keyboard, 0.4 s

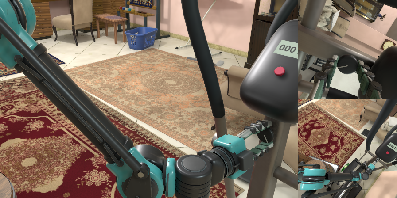R 286 394 623, 78 0 63, -15 -97 18, 42. Camera 1344, 0 43 90, 100 0 0

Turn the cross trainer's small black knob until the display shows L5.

> r1 i7 j5 x12
